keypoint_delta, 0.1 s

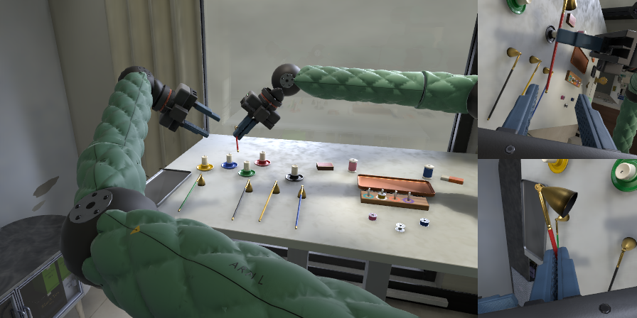R -4 289 957, -66 75 4, 75 65 11, 3. L -80 238 872, 80 55 24, 58 -81 -7, 45. Camera 457, 0 36 93, 100 1 0

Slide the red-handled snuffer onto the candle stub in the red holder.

R519508502479473494468471495 L521509512501499501501499501
